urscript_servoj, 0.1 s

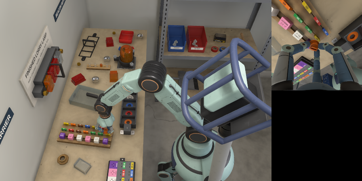R joints 11 26 109 2 37 152, 442 -93 100, 0 0 -100, -97 -25 0, 19, tips 0 -29 146, 12 6 147, -9 6 147. Torso joints 271. Base. Camera 240 658 1323, 4 -65 -76, -100 -6 0
servoj([0.1984, 0.4538, 1.9088, 0.0403, 0.6376, 2.6616])
rq_move(220)
set_thumb([0.000, -0.029, 0.146])
set_index([0.012, 0.006, 0.147])
set_middle([-0.009, 0.006, 0.147])
set_torso([0.271])
set_base([0.000, 0.000, 0.0000])

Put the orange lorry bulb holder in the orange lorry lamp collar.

servoj([0.2948, 0.4069, 2.0145, 0.0679, 0.5830, 2.6814])
rq_move(246)
set_thumb([0.000, -0.022, 0.144])
set_index([0.009, -0.001, 0.144])
set_middle([-0.008, 0.002, 0.145])
set_base([0.000, 0.000, -0.0001])
